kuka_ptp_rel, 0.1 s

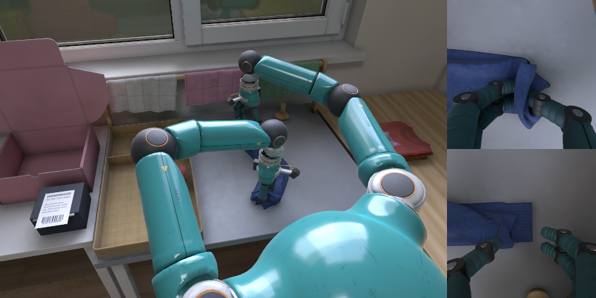R joints 123 60 -69 68 93 -101 34, 648 -238 70, 0 -2 -100, 100 3 0, 51, tips 0 -35 146, 12 34 147, -12 34 147. L joints 142 26 -88 100 -74 78 -130, 382 -117 15, 0 0 -100, -62 78 0, 2, tips 0 8 139, 12 -11 142, -12 -10 142. Torso joints 263. Base. Camera -66 301 721, 64 -39 -65, -52 -85 0

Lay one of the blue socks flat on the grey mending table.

R: GRIP(52.0)
L: PTP_REL {A1 -0.09, A2 -0.18, A3 -0.06, A4 -0.30, A5 -0.07, A6 -0.01, A7 -0.14}
L: GRIP(24.3)
L: SET_thumb({thumb_x 0.0, thumb_y 3.0, thumb_z 1.5})
L: SET_index({index_x 0.0, index_y -2.1, index_z 1.0})
L: SET_middle({middle_x 0.0, middle_y -2.5, middle_z 0.9})
